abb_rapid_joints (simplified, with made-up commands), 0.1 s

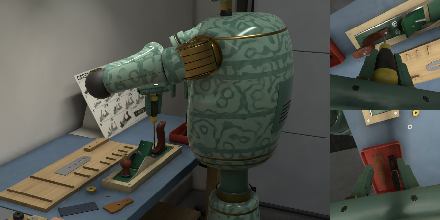R joints 96 57 -101 140 113 -100 25, 336 -206 1093, 0 0 -100, 100 0 0, 44. L joints 76 13 -84 118 116 -122 -73, 348 -5 1080, 1 -3 -100, 61 79 -1, 29. Torso joints 458. Base. Camera -453 1501 1616, 43 -85 -30, -89 -45 0
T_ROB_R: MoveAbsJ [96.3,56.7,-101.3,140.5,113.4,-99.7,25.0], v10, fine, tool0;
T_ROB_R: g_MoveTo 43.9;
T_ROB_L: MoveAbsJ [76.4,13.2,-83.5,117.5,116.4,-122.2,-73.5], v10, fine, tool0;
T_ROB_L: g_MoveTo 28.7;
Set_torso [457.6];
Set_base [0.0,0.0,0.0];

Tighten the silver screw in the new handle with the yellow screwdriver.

T_ROB_R: MoveAbsJ [96.1,56.8,-101.3,140.5,113.2,-99.6,24.9], v10, fine, tool0;
T_ROB_L: MoveAbsJ [80.5,13.2,-87.3,117.2,115.5,-116.8,-45.4], v200, fine, tool0;
T_ROB_L: g_MoveTo 18.9;
